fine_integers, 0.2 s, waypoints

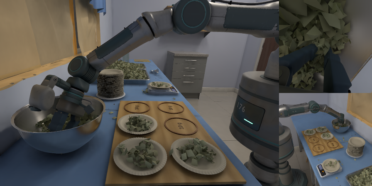R 848 136 37, 30 54 -79, 39 68 62, 12. Base. Camera 617 531 342, -6 -94 -33, -100 5 3
84806,13570,3717,7273,27350,9445,1245,0,0,0

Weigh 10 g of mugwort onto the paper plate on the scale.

84740,13505,3561,7266,27359,9434,1239,15,-20,-1
